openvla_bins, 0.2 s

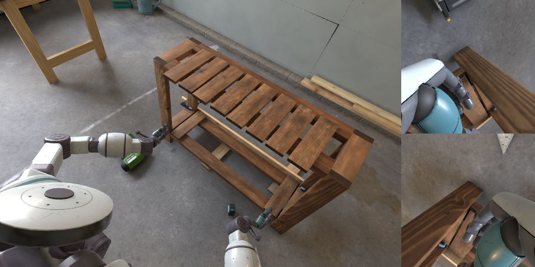R 375 434 1245, 78 -50 38, 11 71 70, 36, tips 21 30 153, 30 86 155, 6 86 154. L -239 -36 1542, 55 -68 49, 21 -45 -87, 36, tips 21 -30 153, 29 -86 155, 6 -87 154. Base. Camera 1585, 6 -59 -80

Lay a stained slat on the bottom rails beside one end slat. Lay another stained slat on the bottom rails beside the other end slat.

123 102 92 132 120 127 79 128 128 128 128 128 128 128 128 128 131 108 88 123 135 129 77 128 128 128 128 128 128 128 128 128 128 128 128
